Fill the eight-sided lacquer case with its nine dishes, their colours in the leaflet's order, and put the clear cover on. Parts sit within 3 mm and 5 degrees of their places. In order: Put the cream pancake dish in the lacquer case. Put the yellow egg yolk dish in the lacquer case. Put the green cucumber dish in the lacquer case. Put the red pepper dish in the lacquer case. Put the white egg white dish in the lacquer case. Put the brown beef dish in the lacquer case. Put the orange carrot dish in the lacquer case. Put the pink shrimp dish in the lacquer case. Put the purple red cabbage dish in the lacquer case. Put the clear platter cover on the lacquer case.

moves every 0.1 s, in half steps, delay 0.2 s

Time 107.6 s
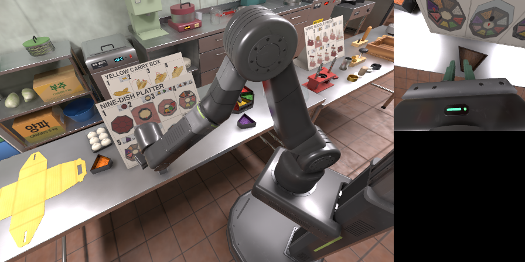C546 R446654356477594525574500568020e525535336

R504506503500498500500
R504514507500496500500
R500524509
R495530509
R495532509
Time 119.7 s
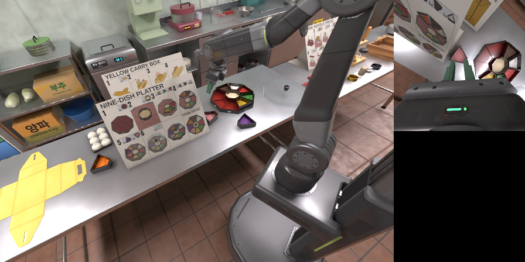C546 R505620427477595520535489593020e571518355

R410498411499478503500
R404498413497478504500
R400498418497478504500
R399500420496478502500
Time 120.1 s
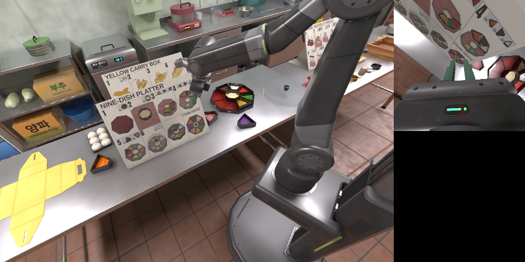C546 R487619407474595517521488597020e568518351

R396500424495478503500
R392500430495480503500
R391500433494478501500
R389502436493478499500
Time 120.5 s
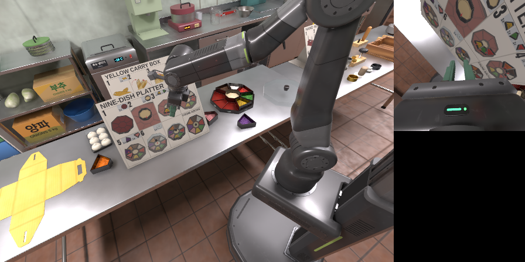C546 R466619390471595511506490599020e557520350

R387500442494478501500
R386500444494478501500
R385500447493478499500
R383500452495480498500
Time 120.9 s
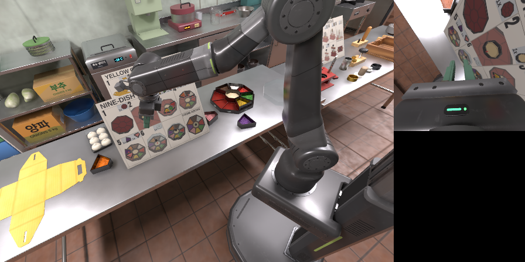C546 R442619376471596503490494599020e541526349

R384502459496480500500
R386510462496482500500
R388522468496484502500
R397548477496488502500
